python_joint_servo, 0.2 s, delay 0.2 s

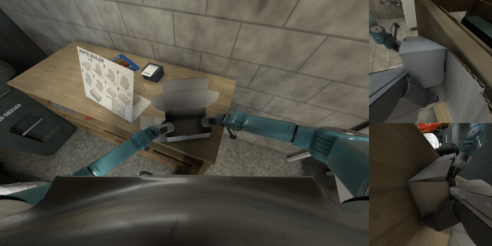R joints 47 40 -86 87 43 -16 -42, 477 -127 21, 62 -2 -78, -3 100 -5, 5, tips 15 40 123, 21 60 124, 4 61 124. L joints 10 27 -46 94 2 -19 -42, 461 99 34, 82 10 -56, -12 99 0, 0, tips 15 -37 125, 23 -49 124, 6 -49 121. Torso joints 450. Base. Head 0 60. Camera 95 -1 640, 51 0 -86, 0 -100 0
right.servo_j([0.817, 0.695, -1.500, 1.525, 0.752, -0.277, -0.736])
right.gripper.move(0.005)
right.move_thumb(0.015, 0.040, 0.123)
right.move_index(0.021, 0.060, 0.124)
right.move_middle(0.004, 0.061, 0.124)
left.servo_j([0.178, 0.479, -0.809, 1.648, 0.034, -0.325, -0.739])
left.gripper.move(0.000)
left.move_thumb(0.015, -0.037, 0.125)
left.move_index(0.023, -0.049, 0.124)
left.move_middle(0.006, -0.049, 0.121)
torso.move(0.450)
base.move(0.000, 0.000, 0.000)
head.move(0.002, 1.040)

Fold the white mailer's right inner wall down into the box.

right.servo_j([0.607, 0.705, -1.292, 1.569, 0.479, -0.246, -0.688])
right.gripper.move(0.000)
right.move_thumb(0.016, 0.047, 0.121)
right.move_index(0.020, 0.056, 0.124)
right.move_middle(0.004, 0.059, 0.123)
left.servo_j([0.175, 0.474, -0.808, 1.632, 0.027, -0.308, -0.742])
left.move_thumb(0.022, -0.068, 0.111)
left.move_index(0.019, -0.034, 0.117)
left.move_middle(0.006, -0.038, 0.114)
